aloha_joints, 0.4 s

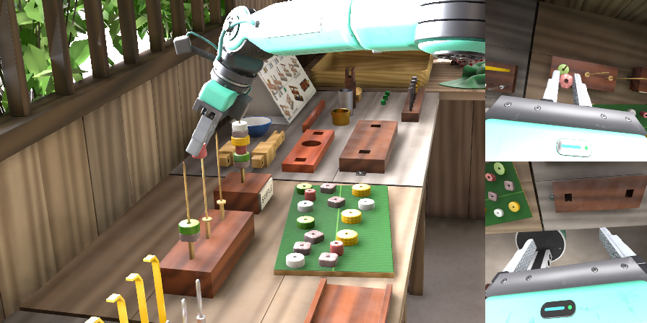R joints 104 73 -85 117 -78 104 -134, 471 -381 310, 0 0 -100, 0 -100 0, 110. L joints 110 39 -113 87 85 -58 -136, 761 238 259, 49 -6 -87, -12 -99 0, 22. Torso joints 594. Camera 476 1330 608, 18 -93 -32, -98 -17 -6
[1.917, 0.684, -1.976, 1.519, 1.487, -1.009, -2.372, 0.20, 1.808, 1.266, -1.490, 2.045, -1.365, 1.809, -2.334, 1.00, 0.594]

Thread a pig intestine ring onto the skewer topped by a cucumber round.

[1.913, 0.678, -1.974, 1.506, 1.489, -1.008, -2.378, 0.18, 1.808, 1.265, -1.490, 2.044, -1.365, 1.809, -2.335, 1.00, 0.594]
